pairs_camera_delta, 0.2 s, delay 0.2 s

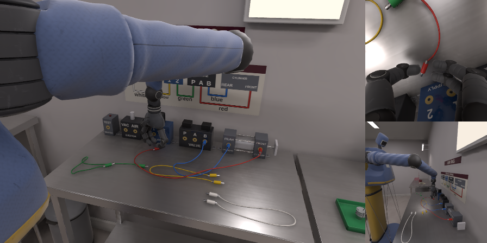R -133 116 1178, -3 91 42, -73 -30 61, 23, tips 0 -23 159, 15 22 160, -15 22 160. Base. Camera 636, 1 -90 -43

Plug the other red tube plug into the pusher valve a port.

position x=+0 y=+8 z=+3 rotation rx=-0.1 ry=+0.1 rz=-0.2 grip=+1 thumb thumb_x=+0 thumb_y=+0 thumb_z=+0 index index_x=+0 index_y=+0 index_z=+0 middle middle_x=+0 middle_y=+0 middle_z=+0 | base forward=+0 left=+0 turn_left=+0.0
